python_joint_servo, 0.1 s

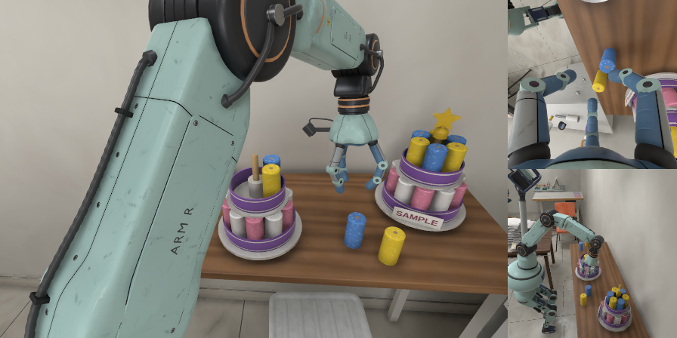R joints 32 28 77 -5 79 18, 410 -302 199, -25 -5 -97, 65 -75 -13, 55, tips 0 -36 146, 31 18 146, -31 18 146. Torso joints 251. Base. Camera -82 -164 559, 83 12 -55, 10 -99 -7
arm.servo_j([0.553, 0.483, 1.340, -0.094, 1.375, 0.317])
arm.gripper.move(0.055)
arm.move_thumb(0.000, -0.036, 0.146)
arm.move_index(0.031, 0.018, 0.146)
arm.move_middle(-0.031, 0.018, 0.146)
torso.move(0.251)
base.move(0.000, 0.000, 0.000)

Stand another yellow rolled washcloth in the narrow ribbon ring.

arm.servo_j([0.620, 0.534, 1.331, -0.121, 1.325, 0.158])
arm.gripper.move(0.058)
arm.move_index(0.032, 0.019, 0.146)
arm.move_middle(-0.032, 0.018, 0.146)
